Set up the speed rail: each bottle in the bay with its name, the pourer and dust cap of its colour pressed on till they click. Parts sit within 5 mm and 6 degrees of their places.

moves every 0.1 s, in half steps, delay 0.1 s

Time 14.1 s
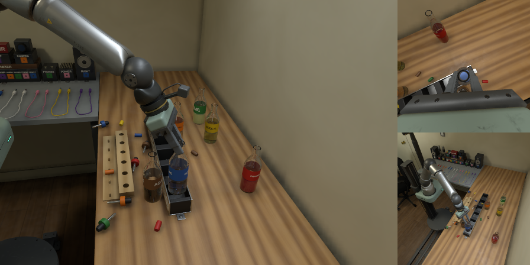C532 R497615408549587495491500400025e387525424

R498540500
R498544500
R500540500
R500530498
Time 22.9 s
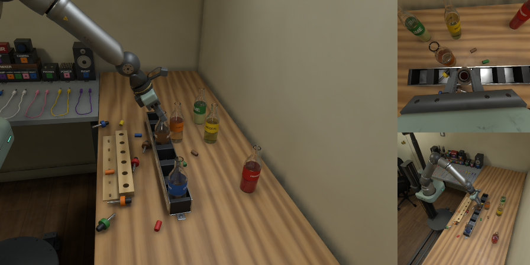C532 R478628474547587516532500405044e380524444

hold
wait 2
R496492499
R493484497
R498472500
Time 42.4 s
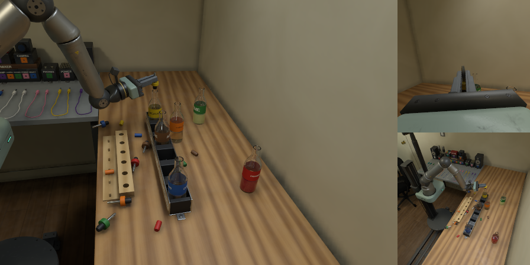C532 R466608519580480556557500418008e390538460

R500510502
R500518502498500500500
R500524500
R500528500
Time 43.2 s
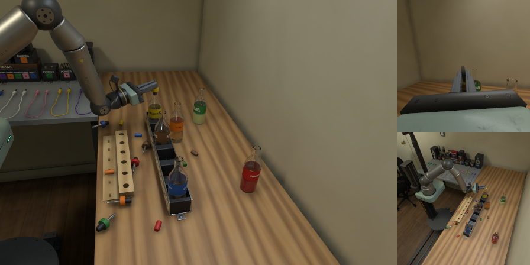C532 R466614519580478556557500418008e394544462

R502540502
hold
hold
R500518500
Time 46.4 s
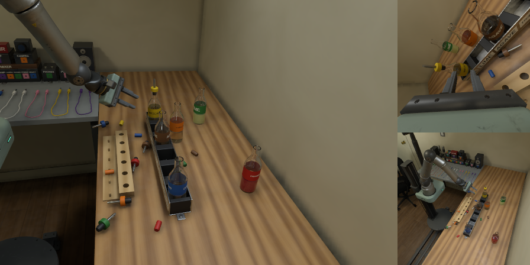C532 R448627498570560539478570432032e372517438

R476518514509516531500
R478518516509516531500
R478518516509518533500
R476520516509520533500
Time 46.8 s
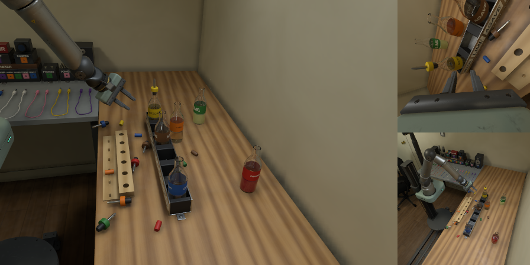C532 R443631501558573536454566441032e370517440

R477520518507522533500
R477520518505522534500
R475518520505524534500e459508584
R477518520504526536500e464516581
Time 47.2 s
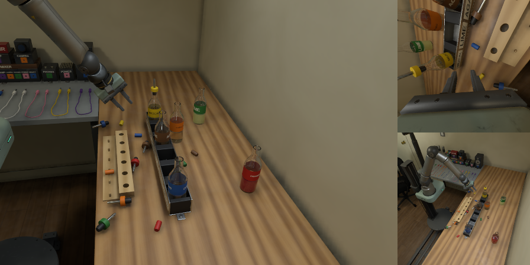C532 R438635505543584532429554455032e365517451

R477520520500528538500
R475526522498534541500
R474530525497538543500
R476534524495538543500
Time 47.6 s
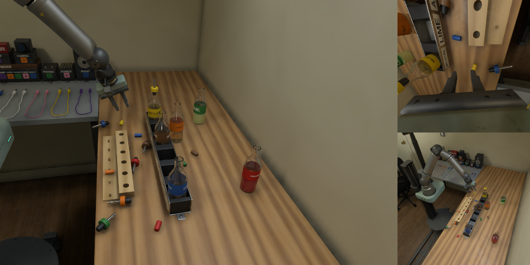C532 R432640510523594525408529475032e358522468

R479536522496534539500
R484534517497526529500
R490528512497516519500
R495522507498508511500
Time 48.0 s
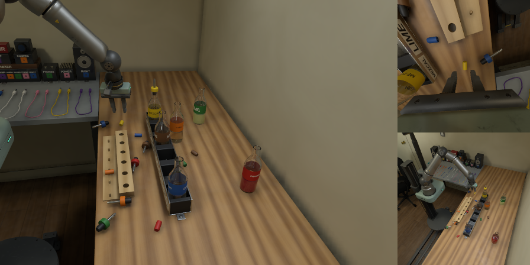C532 R428648514502598518400503497032e361531479

R499514504499504504500
R500506502
hold
hold
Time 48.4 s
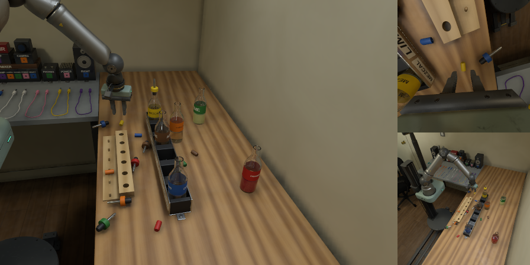C532 R428650515500599517400500499032e363534482

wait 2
R500512502
R501526504500498500500
R501540508
R502546510
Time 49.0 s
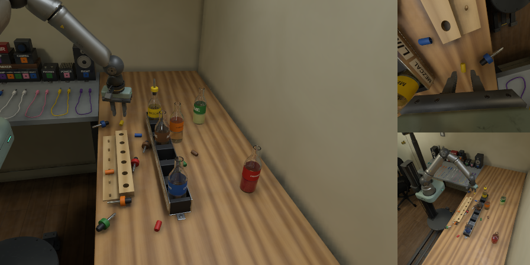C532 R428653515500599517400500499032e364535483

R501546508
R501540506
R501528504
R499516504
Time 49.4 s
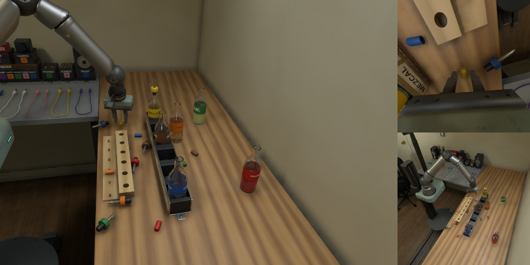C532 R428663517500599517400500498032e368541486

R500506502
hold
hold
R500498500500500500468
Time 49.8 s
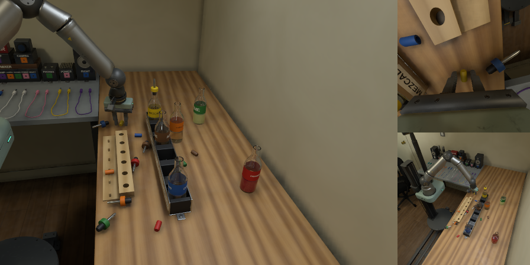C532 R428665517500599517400500498032e369542487

hold
R500500500
hold
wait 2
R500494500
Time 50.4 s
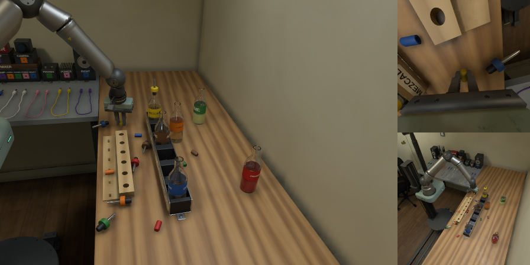C532 R428665517500599517400500498015e369542487

R500486498500498500500
R503476491498494500500
R506464487496488501500
R513454482490478500500
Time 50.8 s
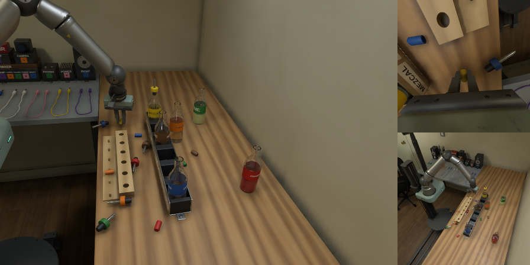C532 R429661516499599516400500495015e368540486

R523448476486466498500
R532450471481454495500
R539452467478446491500
R542452469476444490500
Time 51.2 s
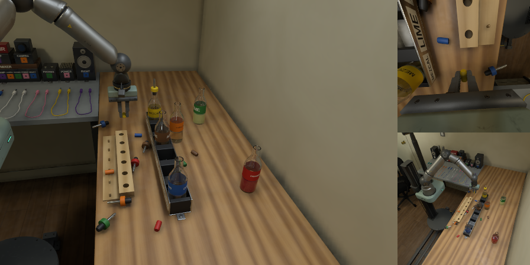C532 R434650511499600504406501466015e366537484

R544452471478444487500
R545452475479442485500
R543450477481442483500
R541450479483442480500
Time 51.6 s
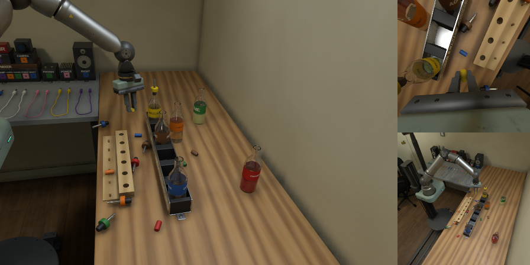C532 R444639504511599490430501429015e365535483

R542450483487444480500
R542448485489444480500
R541448489490442477500
R538446494494442477500
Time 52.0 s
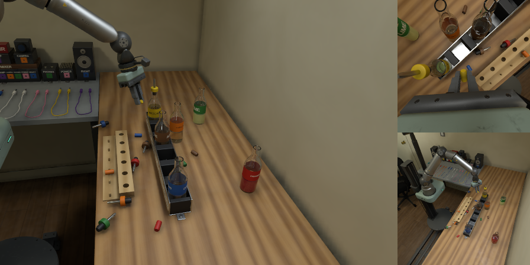C532 R453627501531594489467500405015e362530478

R536446498496442476500
R535444504500442476500
R532444509502444475500
R527444514505450471500
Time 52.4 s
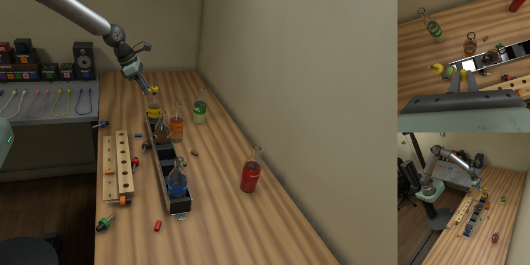C532 R461615501550587506512501401015e360522467

R524446521511456466500
R521446529516464459500
R518450534521472452500
R509458543524478448500
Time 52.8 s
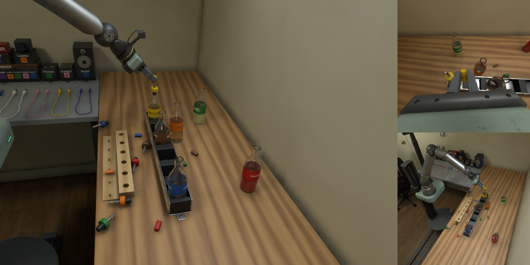C532 R466603506566568531542501409015e359516454

R503468546528482447500e509504503
R497488545529484453500
R496504535526488459500
R494516525520492471500
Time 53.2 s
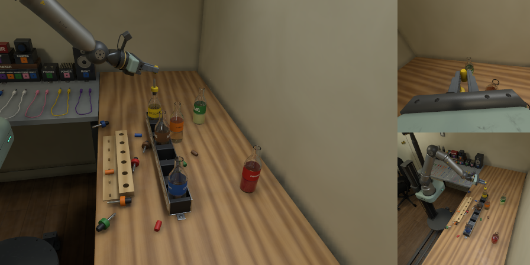C532 R467598516580532551554501416015e361516454

R495524517513494482500
R497520509507496491500
R500516502
R500508500
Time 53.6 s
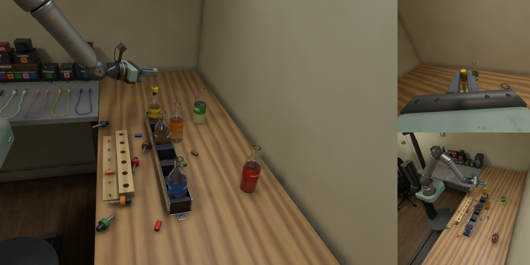C532 R466603519581518556557501418015e368521459

hold
hold
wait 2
R498500502500500498500
R497502505
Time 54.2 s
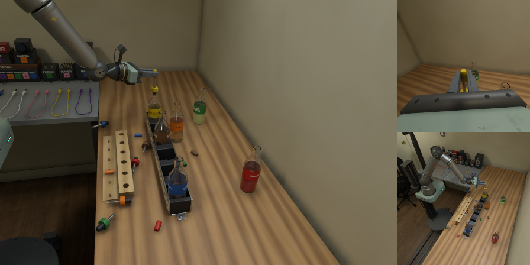C532 R466603519581518556557500418015e368522460

R496506503
R498508502
R498512502
R500516500
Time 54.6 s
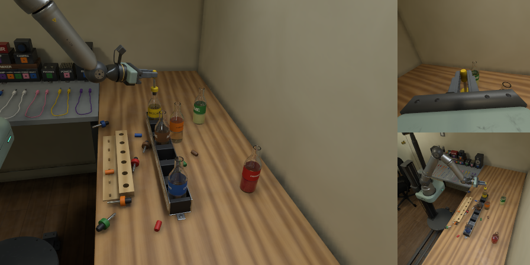C532 R465605520581517556557500418015e368523461

R500524498
R500530500
R500532502
R500528500
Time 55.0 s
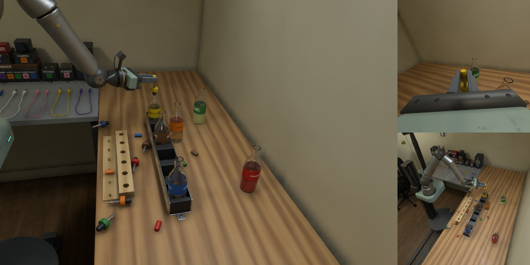C532 R465610520581517556557500418015e371525463

R500522500
R500528500498500502500
hold
hold
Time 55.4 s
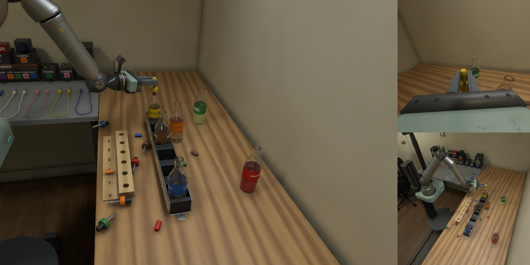C532 R465612519581514557557500418016e373528465

hold
hold
R498510502
R498502502497500507517
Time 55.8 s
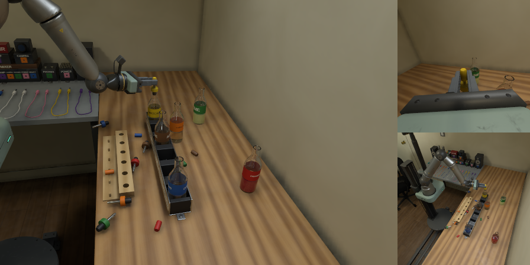C532 R465612520581514557557500418015e374528465

R498500500497500505500
hold
R500498500
hold
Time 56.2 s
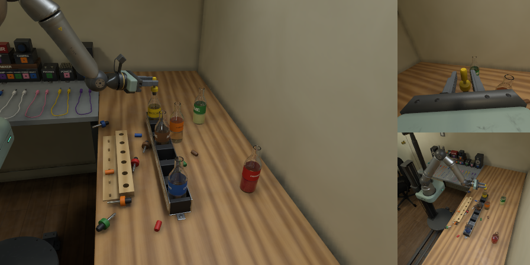C532 R465612520581517556557500418032e372527465

hold
hold
R495498497
R489494492
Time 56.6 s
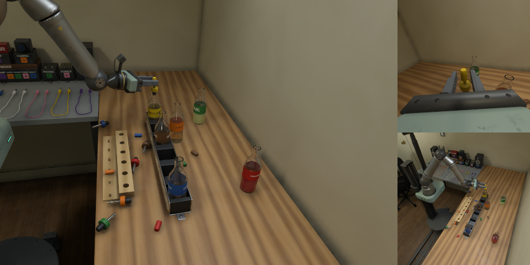C532 R465612520581517556557500418032e372527465

R481482485499500504500
R483468482495502509500
R500454486490502514500
R522450497487502518500
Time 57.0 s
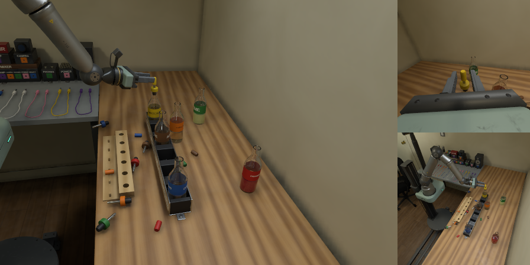C532 R462607516580522555556500417032e368522460

R552452508484504525500
R576462522480504529500
R592482530481504531500
R596504533481504531524
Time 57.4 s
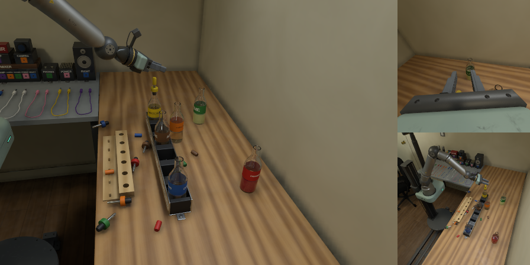C532 R475597520575544549554500416032e365518454

R596526533480502529500
R592542532480502529500
R582556531482502529500
R570564531484502527500
